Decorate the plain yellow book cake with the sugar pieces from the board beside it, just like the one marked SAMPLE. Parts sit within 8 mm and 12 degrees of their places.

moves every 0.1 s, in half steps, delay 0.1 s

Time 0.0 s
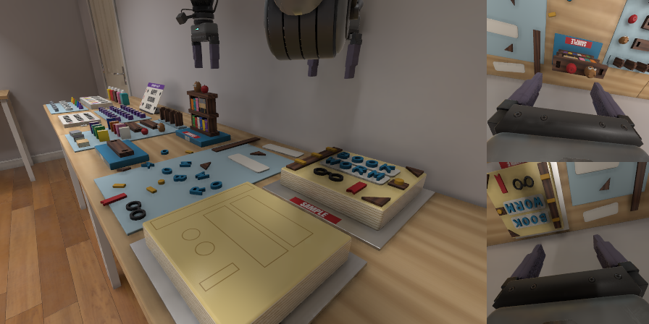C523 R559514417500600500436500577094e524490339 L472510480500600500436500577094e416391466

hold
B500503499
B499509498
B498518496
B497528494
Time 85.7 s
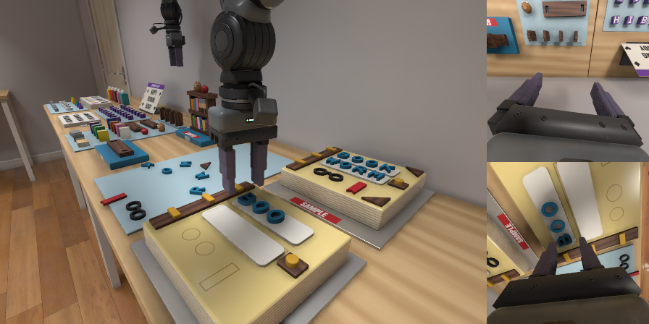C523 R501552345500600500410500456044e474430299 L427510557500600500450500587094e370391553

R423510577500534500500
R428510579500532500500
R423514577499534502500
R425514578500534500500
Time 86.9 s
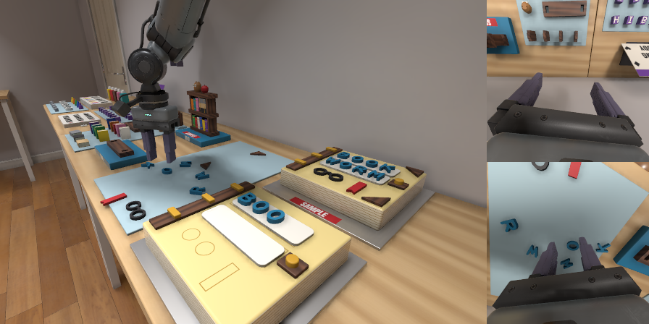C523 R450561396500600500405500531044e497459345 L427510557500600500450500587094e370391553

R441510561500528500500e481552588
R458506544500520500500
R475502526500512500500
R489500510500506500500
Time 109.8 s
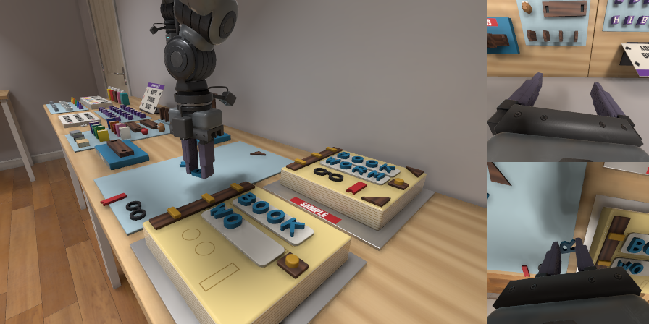C523 R483555363500600500577500436030e482435307 L427510557500600500450500587094e370392553

R528482444500568500500
R529488443498568499500
R530492444498566499500
R529496443500566500500
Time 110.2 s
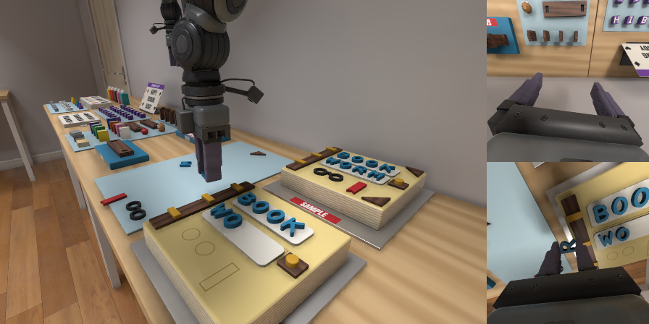C523 R489552351500600500535500406030e474431299 L427510557500600500450500587094e370392553

R529498443500568500500
R530500444500568500500
R530502444500568500500
R530504444498568499500
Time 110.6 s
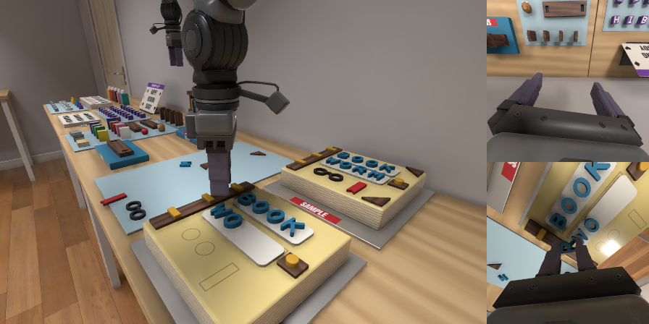C523 R496552338500600500483500401030e468428295 L427510557500600500450500587094e370392553

R530506444498568499500
R528506444500566500500
R525504450500560500500
R523502455500554500500
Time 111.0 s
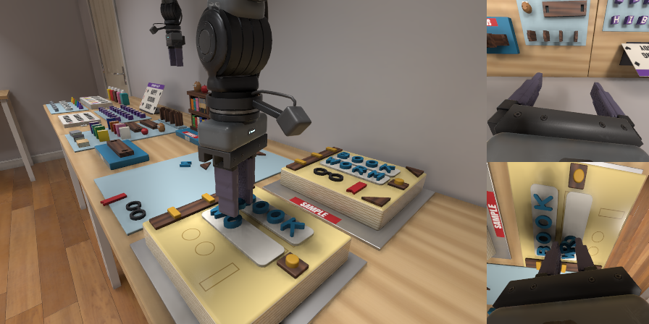C523 R501553327500600500442500418030e467427294 L427510557500600500450500587094e370391553

R517500468500538500500
R511500481498522499500
R505500494498510499500
R501500498500504500500
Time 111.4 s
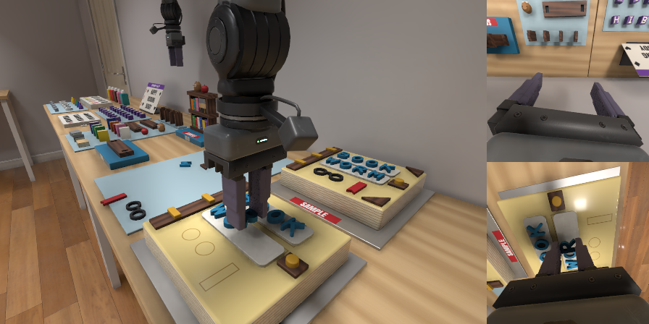C523 R505553321500600499423500436030e466426294 L427510557500600500450500587094e370391553

hold
hold
R499518502
R499534502
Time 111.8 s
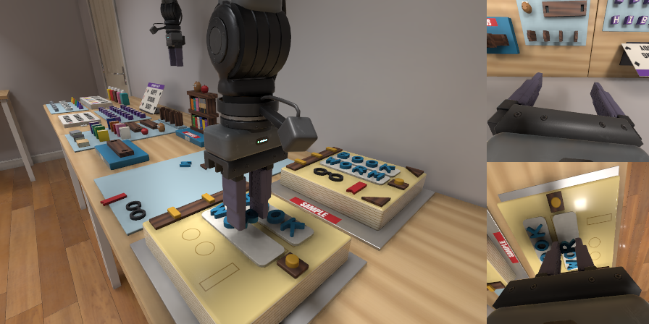C523 R505555321500600500423500436030e467427294 L427510557500600500450500587094e370391553

R499530502
R500518500500500500510
hold
R500502500
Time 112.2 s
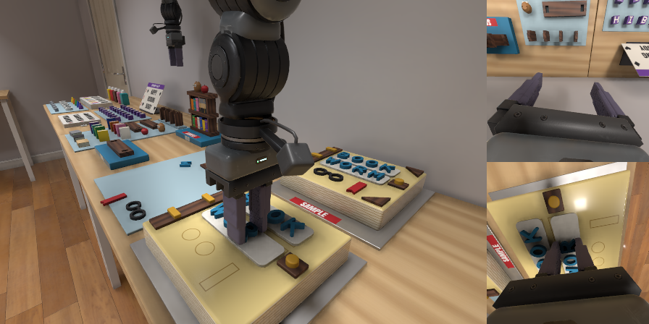C523 R505559322499600500423500436030e469429296 L427510557500600500450500587094e370391553

hold
hold
hold
R500498500
R500486500
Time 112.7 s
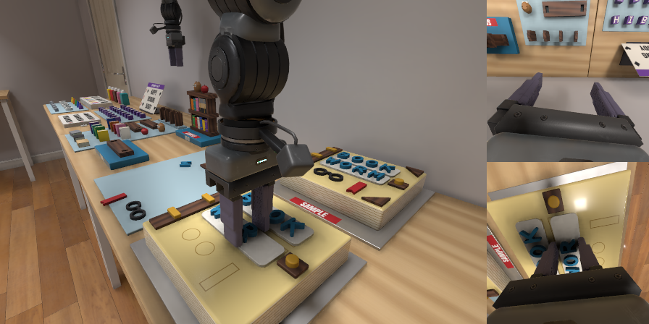C523 R505559322500600500423500436040e469429296 L427510557500600500450500587094e370391553

R498476504500498500500
R492472516500488500500
R485472533500474500503
R473480558500454500500
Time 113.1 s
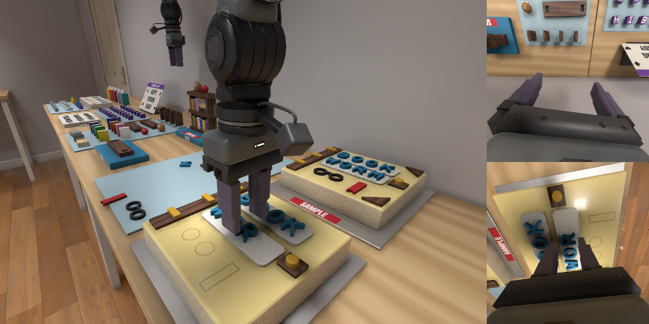C523 R503554324500600500427500431040e467427294 L427510557500600500450500587094e370391553

R464490578500440500500
R460498587500434500500
R460504587500432500500
R461506585502432501500
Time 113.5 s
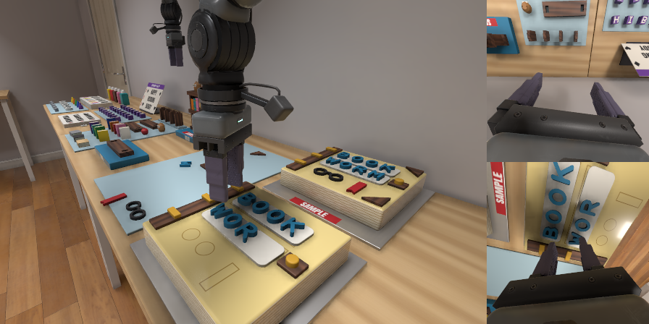C523 R496552341500600499465500406043e469428296 L427510557500600500450500587094e370391553

R460508587502432501500
R460510587500432500500
R460512587500432500500e552532550
R463512586500434500500e555532558
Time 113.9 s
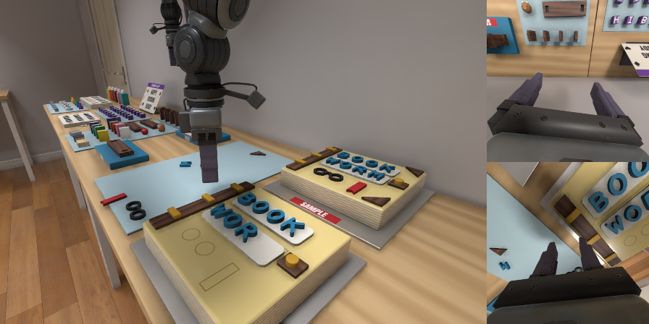C523 R486554360500600500518500402043e478434303 L427510557500600500450500587094e370391553

R463512584500434500500e552536564
R458512586500432500500e551540572
R458514586500432500500e550540582
R463514586500432500500
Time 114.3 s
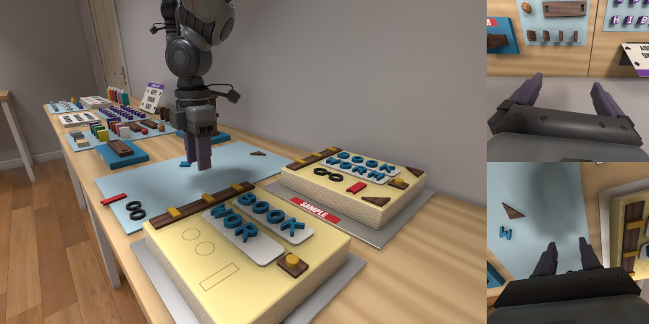C523 R476557382500600500569500428043e492444322 L427510557500600500450500587094e370392553

R463514586500434500500
R460516587499434502500
R459516585499434502500
R464516578500438500500
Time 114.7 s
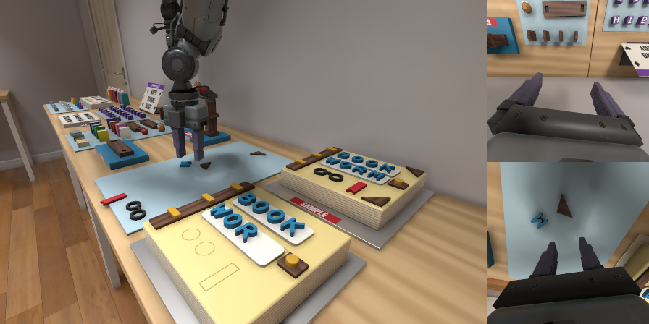C523 R469560399500600500594500466043e498451338 L427510557500600500450500587094e370391553

R469514567502446501500
R478510547502462501500e507510562
R487506527500478500500
R493502515500490500500
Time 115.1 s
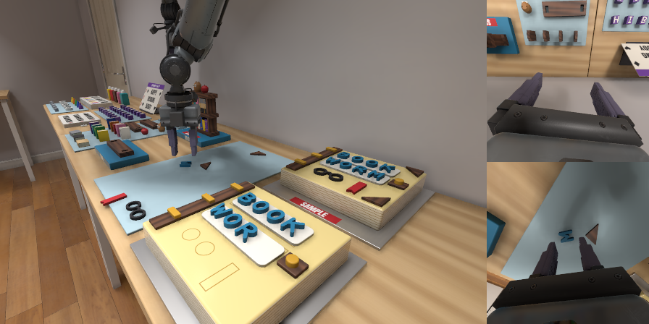C523 R463563411500600500600500501043e501456357 L427510557500600500450500587094e370391553

R498500504
hold
hold
R500524500
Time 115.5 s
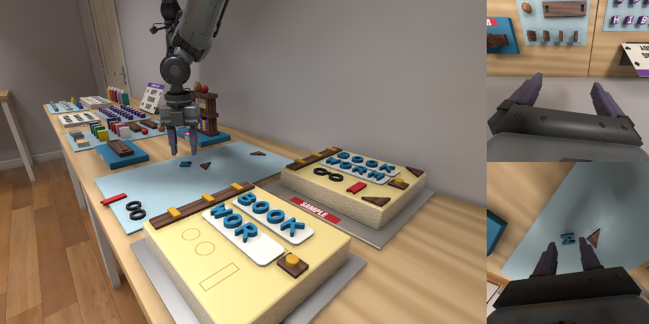C523 R462563412500600500600500504043e501457360 L427510557500600500450500587094e370392553

R499546497
R497542497
R501526498500500500484
R502512501
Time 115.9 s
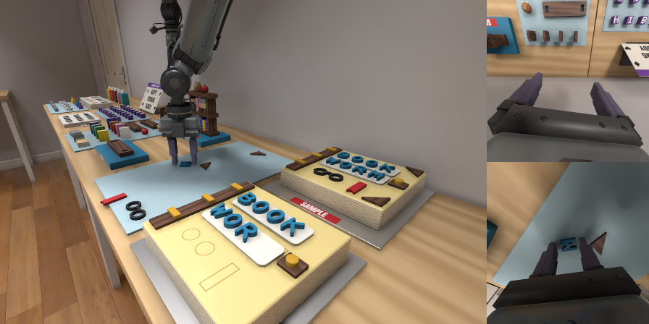C523 R462571412500600500600500503043e499460360 L427510557500600500450500587094e370392553

hold
hold
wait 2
R500498500500500500496
R500486500
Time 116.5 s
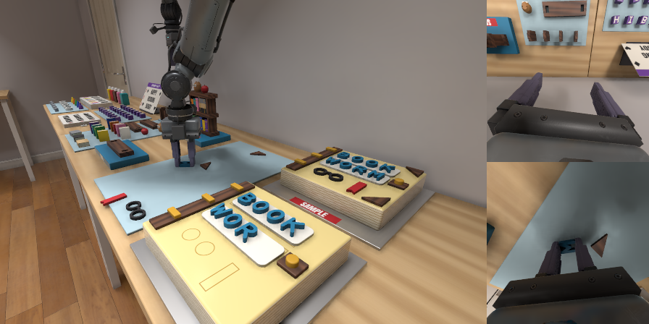C523 R462572412500600500600500503030e499461360 L427510557500600500450500587094e370392553

R503474497500502500500
R509468484500512500500
R516464465500526500500
R529464436500544500500
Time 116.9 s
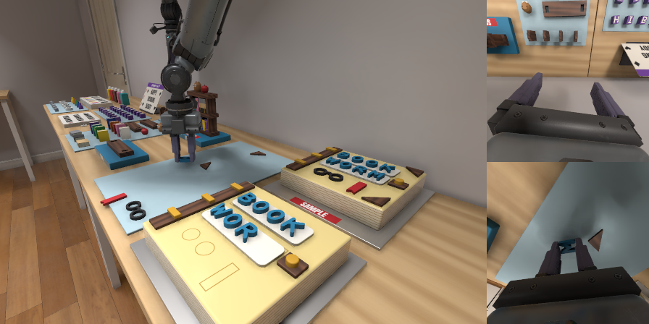C523 R463567411500600500600500499030e500458357 L427510557500600500450500587094e370392553

R541466415500560500500
R545472406500566500500
R544476408500568500500
R544480408500568500500
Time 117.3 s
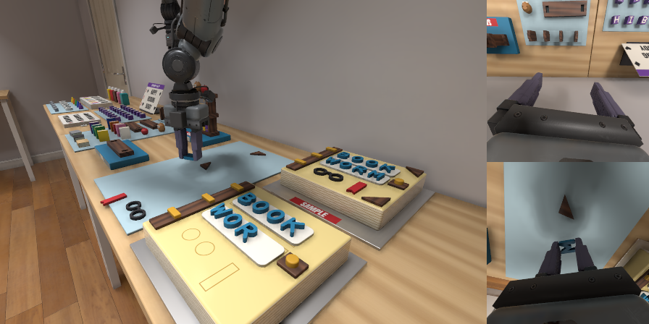C523 R472559391500600500588500453030e495448329 L427510557500600500450500587094e370392553

R544482408500568500500
R543484407500568500500
R545484406498568499500
R545486406498566499500
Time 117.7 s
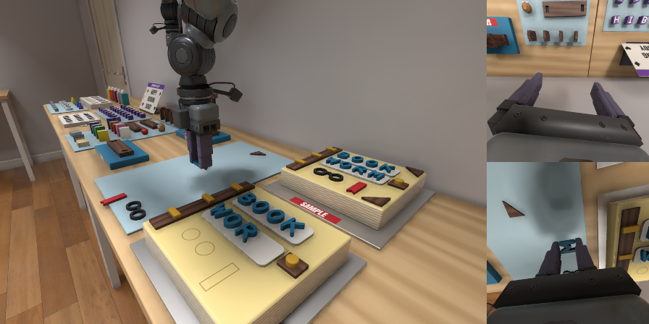C523 R481555373500600500558501419030e487440313 L427510557500600500450500587094e370392553

R544488408500566500500
R544490408500568500500
R545492406500568500500
R545494406500568500500
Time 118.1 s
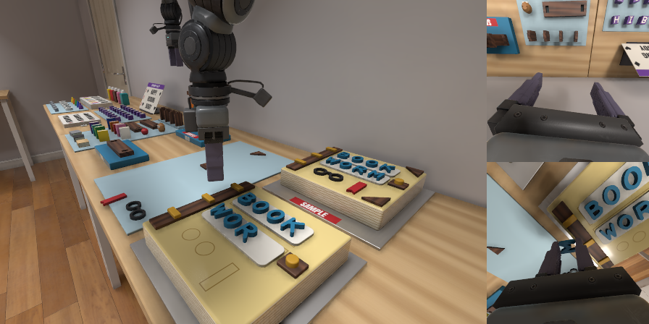C523 R491553353500600500509500400030e475432300 L427510557500600500450500587094e370392553

R544496408500568500500
R544498408498566499500
R544500410498566499500
R540504417500562500500
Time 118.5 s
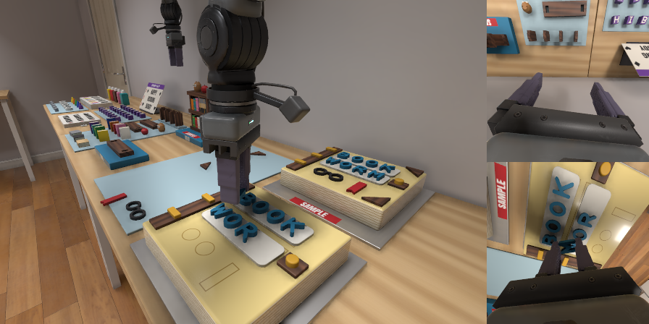C523 R502552332500600500458500409030e468427295 L427510557500600500450500587094e370392553

R536508426500552500500
R526508448500538500500
R514506469500522500500
R506502487500510500500
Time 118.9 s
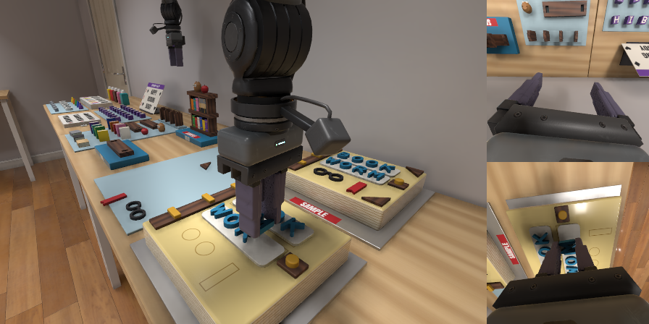C523 R510553316500600500425500434030e467426294 L427510557500600500450500587094e370392553

R502500496
hold
hold
R500518500
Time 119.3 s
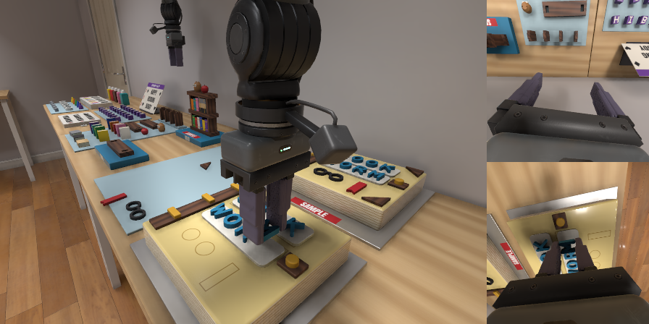C523 R510553315500600500423500436030e467426294 L427510557500600500450500587094e370392553

R502534501
R499530502
R500518500498498499510
hold
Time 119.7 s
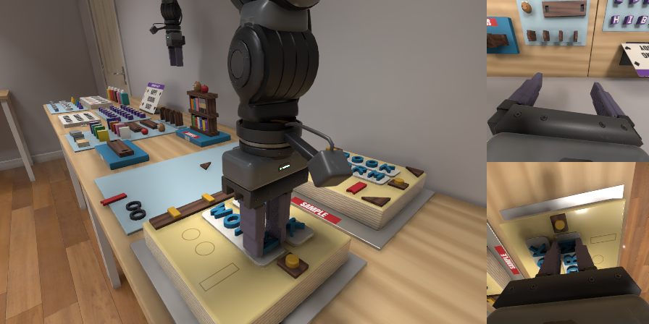C523 R510559315499600500423500436030e469429296 L427510557500600500450500587094e370392553

R499502502
hold
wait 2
R500498500
R500488500
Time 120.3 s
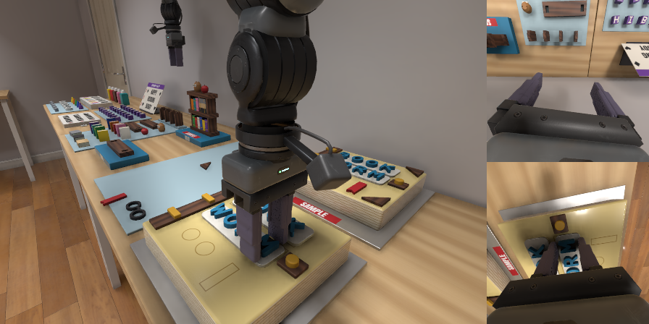C523 R510559315500600500424500435040e470429296 L427510557500600500450500587094e370392553

R501476503
R503470521500498500500
R502470547500492500500
R505478584500486500500
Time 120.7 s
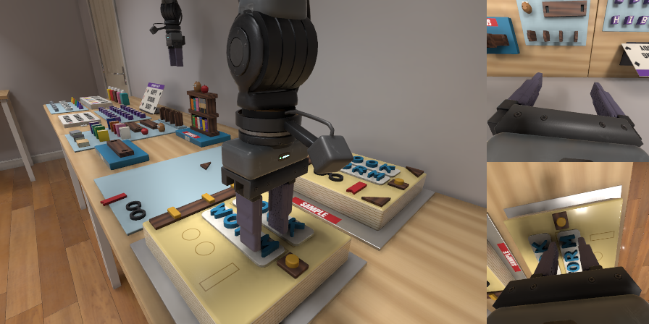C523 R510554318500600500425500434040e468427295 L427510557500600500450500587094e370392553

R506488613500482500500
R507496629502478501500
R507502629500478500500
R507506629500478500500
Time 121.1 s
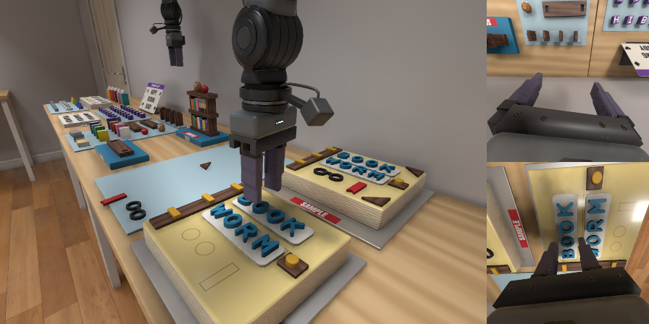C523 R511552340500600500434500425040e474431300 L427510557500600500450500587094e370391553

R507508629500478500500e564532567
R506510626500480500500e563534578
R508510627500480500500e558538584
R505514628500478500500e555538591
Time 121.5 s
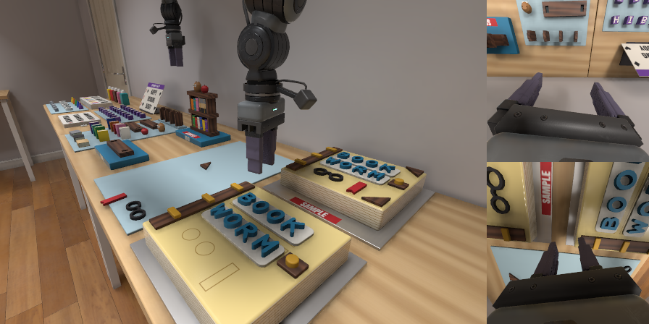C523 R513554371500600500448500414040e491441319 L427510557500600500450500587094e370391553

R508514627500478500500
R506514626500480500500
R505516628500480500500
R506518626500478500500
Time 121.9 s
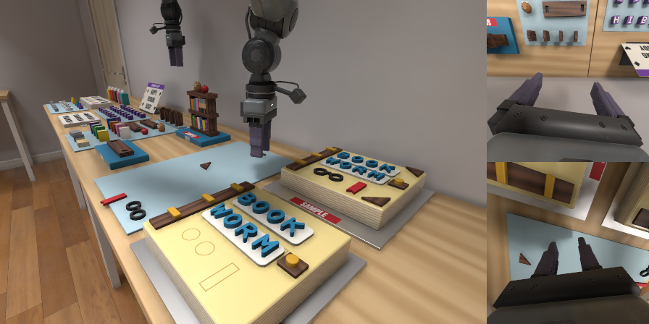C523 R514556396500600500461500408040e499447336 L427510557500600500450500587094e370392553

R507518624500478500500
R506520613500482500500
R505520599500484500500e501514599
R503516570500488500500e497508573
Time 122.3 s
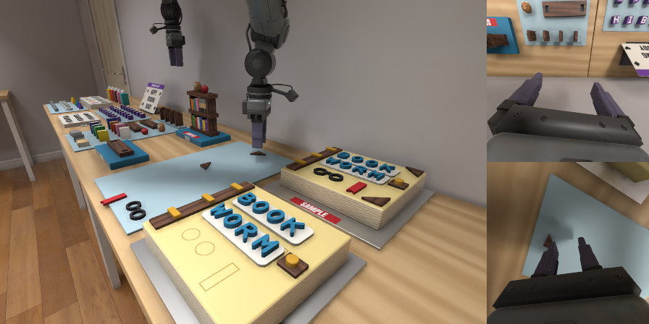C523 R515561423500600500476500403040e502454362 L427510557500600500450500587094e370392553

R503510541501492498500e496506542
R500508515e497504516
hold
hold
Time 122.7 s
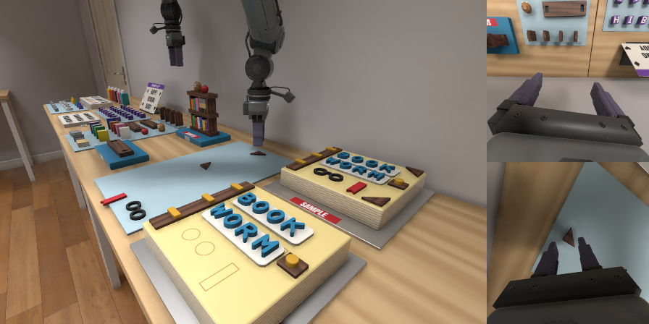C523 R515563434500600500483500401040e502455373 L427510557500600500450500587094e370391553

hold
hold
R500524500
R501546498
R498542499
